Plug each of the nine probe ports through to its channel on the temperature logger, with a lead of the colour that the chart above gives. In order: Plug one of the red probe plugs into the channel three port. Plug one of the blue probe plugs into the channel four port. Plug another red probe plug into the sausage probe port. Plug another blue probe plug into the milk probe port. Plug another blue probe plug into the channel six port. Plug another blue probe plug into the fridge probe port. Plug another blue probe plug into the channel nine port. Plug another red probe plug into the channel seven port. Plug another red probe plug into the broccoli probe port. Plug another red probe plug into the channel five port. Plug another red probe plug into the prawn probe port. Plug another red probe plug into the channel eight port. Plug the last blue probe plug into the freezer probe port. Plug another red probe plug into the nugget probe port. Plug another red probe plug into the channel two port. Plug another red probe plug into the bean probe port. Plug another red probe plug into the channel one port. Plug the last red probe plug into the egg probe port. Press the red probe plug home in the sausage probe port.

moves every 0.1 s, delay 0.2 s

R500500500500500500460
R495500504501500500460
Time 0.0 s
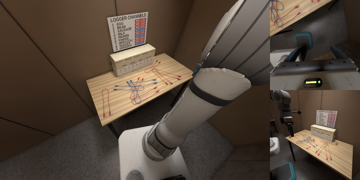C551 R605589349501600500598499518110e545512281 E490551

R488501509503500501460
R476501518505499501460
R464502526506499501460
R453504533506499501460
R447504535507499502460
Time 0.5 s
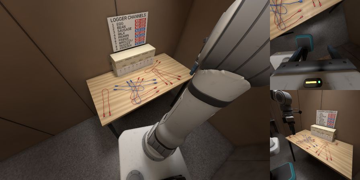C551 R599589355500600504598499519083e543512280 E490551

R444504535507499502460
R443503532507499502468
R441504530506499502500
R440504527506498502500
R438504524507498502500
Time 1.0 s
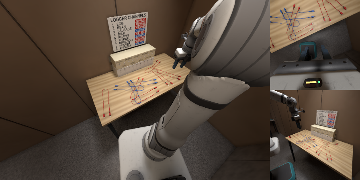C551 R571591372498599515598499520038e539512279 E490551

R437503521507499502500
R436503517506499502500
R436503514506499502500
R435504510506499502500
R435503505506499503500
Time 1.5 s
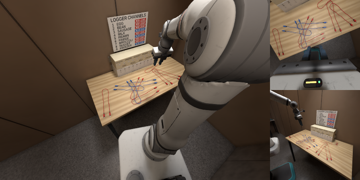C551 R540594383495597525597499523029e536512278 E490551

R435503501506499503500
R435503498506499502500
R435504494506499502500
R435504490506499502500
R436503486506499502500
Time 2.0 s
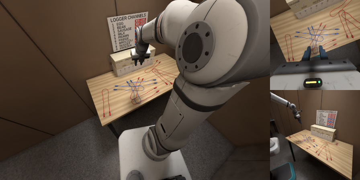C551 R507595384492593535597499524029e533512277 E490551

R437503482506498502500
R438503479506498502500
R440503476505499502500
R441503473505499502500
R441503471505499502500
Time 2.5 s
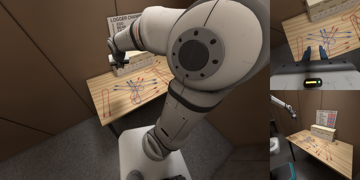C551 R475597376489589545597499526029e530512277 E490551

R442503469505499502500
R444503469505499502500
R448503470504499502500
R455503473503499502500
R465502478503499501500
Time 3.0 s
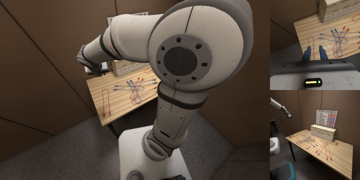C551 R446599361486584552596499527029e523512278 E490551

R476501485502499501500
R487500491
hold
hold
hold
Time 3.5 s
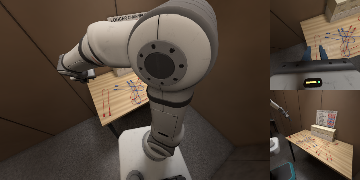C551 R432599352484582555596500528029e516513279 E490551

E510500
E535500
R500500500 E569501
E599501
E614501
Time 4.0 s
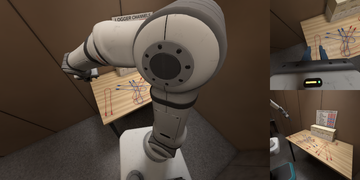C551 R440599357488582556598500522029e520513278 E494551

E608501
E583501
hold
hold
hold
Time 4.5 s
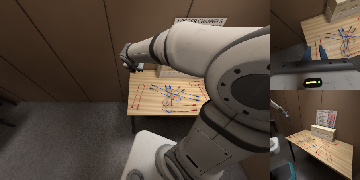C552 R511599372516582555596500471029e542513264 E523552

hold
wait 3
R500501500
R500504500e500504500
R500509500e500509500
R500513500e500514499
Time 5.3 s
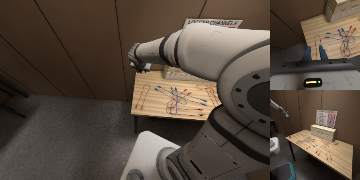C552 R518599371519582554594500467029e543513263 E526552

R500517500e500518499
R500522500e500521500
R500527500e499523501
R500527500e499523502
R500524500e500522500
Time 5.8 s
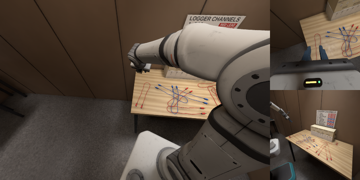C552 R518600371519582554594500467029e543513263 E526552

R500521500e500522500
R500521500e500522499
R500522500e500522500
R500523500e500522500
R500522500e500522500
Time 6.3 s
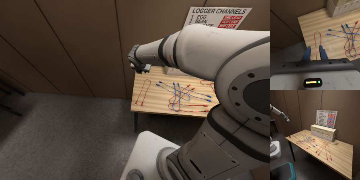C552 R518601371519582554594500467029e543513263 E526552

R500522500e500522500
R500521500e500522499
R500522500e500522500
R500521500e500522499
R500522500e500522499
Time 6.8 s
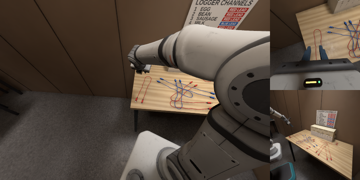C552 R518601371519582554594500467029e543513263 E526552

R500522500e500522499
R500521500e500522499
R500522500e500522500
R500522500e500522500
R500521500e500522499
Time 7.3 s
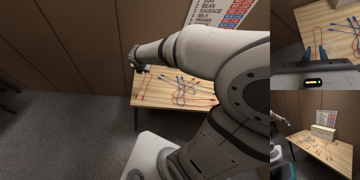C552 R518601371519582554594500467029e543513263 E526552

R500522500e500522499
R500522500e500522500
R500522500e500522500
R500521500e500522499
R500518499e501522498
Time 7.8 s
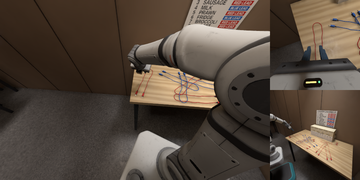C552 R518601371519582554594500467029e543513263 E526552

R500514500e501520497
R500509500e501514498
R500505500
hold
hold
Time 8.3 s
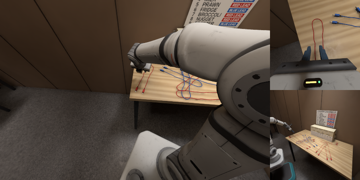C552 R518599371519582554594500467029e543513262 E526552

hold
hold
hold
B502500495
B507500484
B514500468
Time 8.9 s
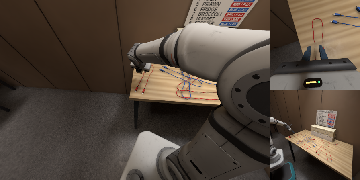C552 R518599371519582554594500467029e543513263 E526552

R502501501 B520499451
R502501501 B525499434
B529498419
R502500501 B532497406
B535496394
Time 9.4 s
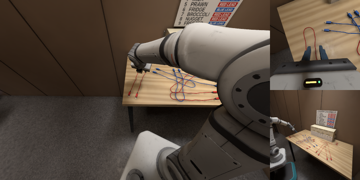C552 R518599371519582554594500467029e542513261 E526552

R502500500 B536495389
B536494385
B535493388
B532492396
B529490411
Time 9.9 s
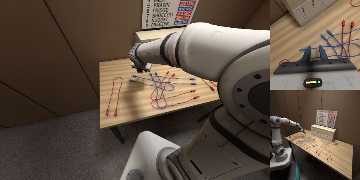C552 R519599371519582554594500467029e542513260 E526552

B527488431
R500500500 B520488446
R497500499 B514486466
B507485487
R497499499
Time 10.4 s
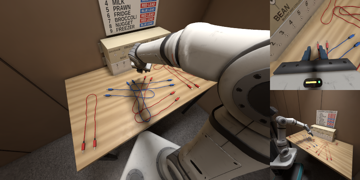C552 R519599371519582554594500467029e543513261 E526552

hold
R499500500
hold
hold
hold
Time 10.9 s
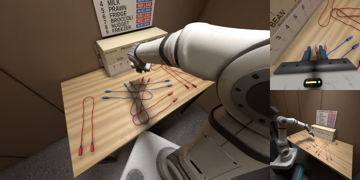C552 R518599371519582554594500467029e543513262 E526552

R501506500500499500500 B500500500
R501512500
R502520500500498500500
R501524499500497500500
R502527500
R502528501500498500500
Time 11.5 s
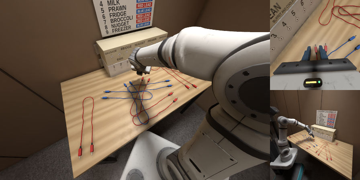C552 R518605371518582554595500469029e543514264 E526552

R501524500
R500520499
R500514500
R500509500
R500504500
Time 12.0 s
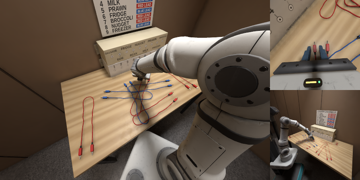C552 R519617371517582555596500471029e541515269 E526552

R500501500500500500471
hold
hold
hold
hold
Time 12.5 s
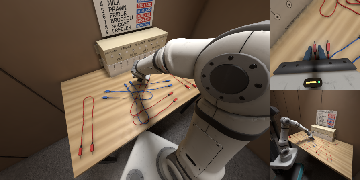C552 R519619371517582555596500471017e540516271 E526552

hold
R500499500
R500492500500499500500
R499482499500498500500
R498468498498495501500
R497459497494492501500
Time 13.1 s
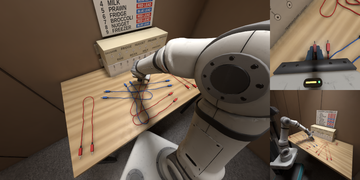C552 R519618371516582555596500472011e541515270 E526552

R495461495490487502500
R492472493487482502500
R489483490487475501500
R487492489490469500500
R485499489498466501500
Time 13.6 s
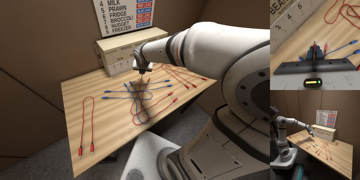C552 R517601369506588546599500489011e545513262 E526552

R484505492507466503500
R479510504513471505500
R474514518514478506500
R474513529510487505500
R477510531506493503500
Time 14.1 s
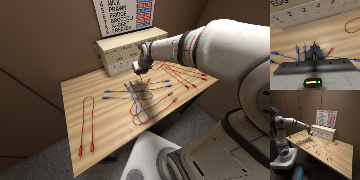C552 R509601366479588543591501542011e547512260 E526552

R483506525
R489504517
R495501508
hold
hold
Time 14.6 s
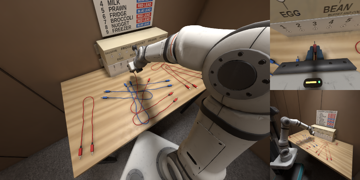C552 R499606378469582548585500553011e543515271 E526552

hold
hold
R498499504
R496499510
R494500516
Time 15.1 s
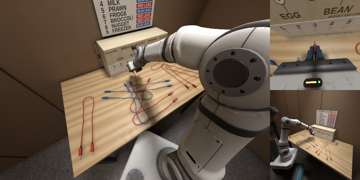C552 R498606379469582548585500553011e543516272 E526552

R493500518501500500500
R494499515
R496499510
R498499505
hold
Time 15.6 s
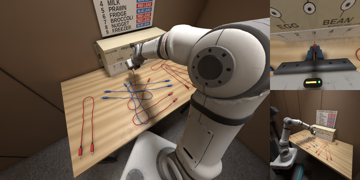C552 R495606386469582548585500553011e541518278 E526552

hold
hold
R499500500
R499500502500501500500
R498500504
R497500505
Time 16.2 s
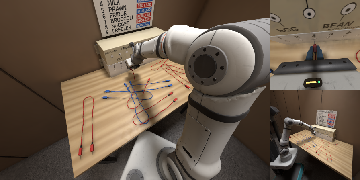C552 R495606387469582549585500553011e540518279 E526552

R497500505
R497500505
R497500505
R497500505
R496500506
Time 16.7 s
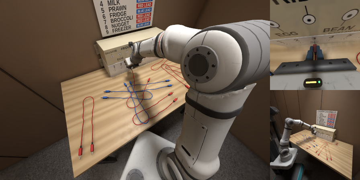C552 R493606390470582549585500553011e539519281 E526552

R495500507501500501500
R495500507
R495500508
R495500508
hold
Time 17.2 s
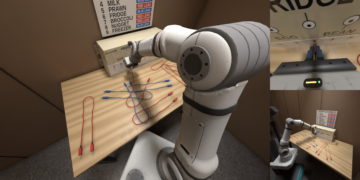C552 R492606392470582548585500552011e538520283 E526552

R497500505
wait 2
R499500501
R501500499501500500500
R501500498
hold
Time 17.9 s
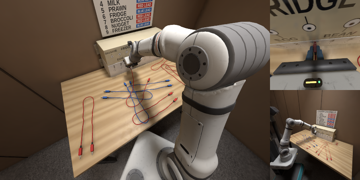C552 R492606392470582549585500553011e538520283 E526552

hold
R501499499499500500518
R501499498
R504495493
R509491485
R516483472
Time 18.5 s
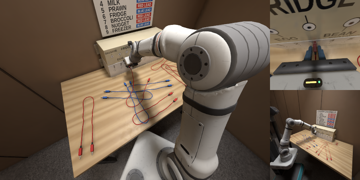C552 R492606392470582549585500553023e538520283 E526552

R519477460500501500500
R512476450500504500500
R500483447499507499500
R483495449499509499500
R472507455499509500500
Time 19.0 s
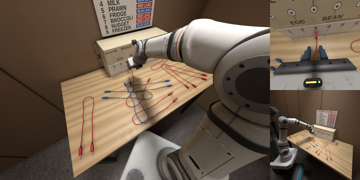C552 R498597374471582550587500550029e544514266 E526552

R472520466499508500500
R480529477499505500500
R489528488499503500500
R496521495
R499511499
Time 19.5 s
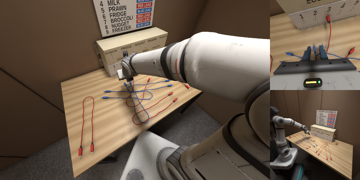C552 R488604356478582553592500538029e545512255 E526552

R500504500
hold
hold
R500503501499497500500
R499507502498495499500
R499514503496494498500
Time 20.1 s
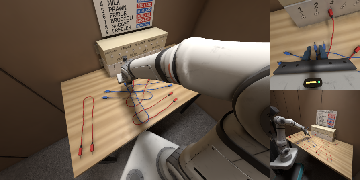C552 R487608355479582552593500538029e544512257 E526552

R499519503496493498500
R499519503
R500516501499498499500
R500510500
R500507500
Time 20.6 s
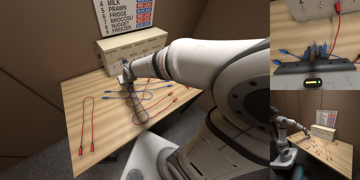C552 R487615356476585546589500546029e541514262 E526552

hold
R500501500500500500471
hold
hold
hold
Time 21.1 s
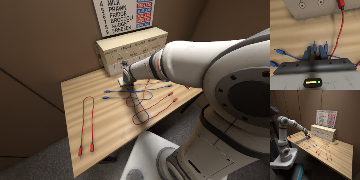C552 R487619356476586546588500547029e540514264 E526552

hold
hold
R500498499
R500491500
R501481500
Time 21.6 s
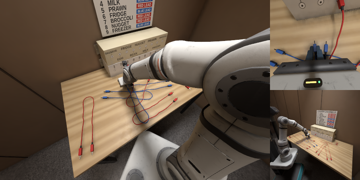C552 R487619356476586546588500547011e540514264 E526552

R505465503500499501500
R511453508501498501500
R525454518502498501500
R538466528502497501500
R547485535503497502500
